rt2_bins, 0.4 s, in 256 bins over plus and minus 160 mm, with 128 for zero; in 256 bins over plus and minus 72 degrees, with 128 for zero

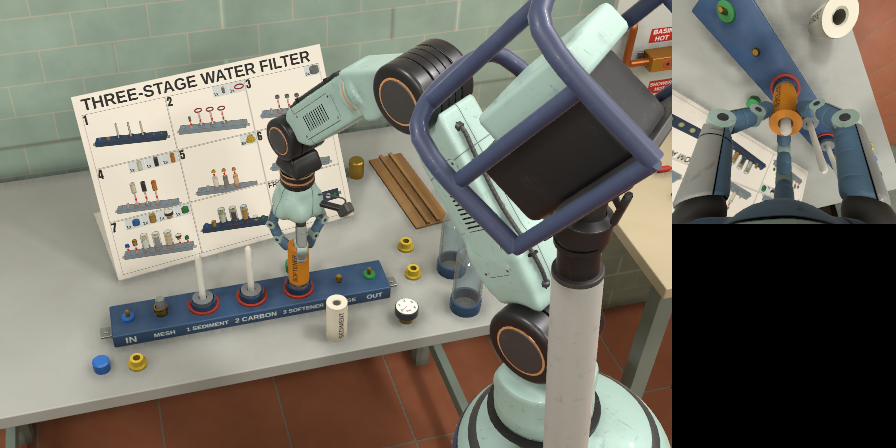R 431 -240 136, 0 0 -100, 56 83 0, 30, tips 0 -22 146, 20 12 146, -21 12 147. Base. Camera -3 930 1266, 22 -72 -65, -95 -30 1

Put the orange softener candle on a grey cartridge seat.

0 129 128 125 128 128 128 198 128 116 132 142 135 134 113 136 134 128 128 128
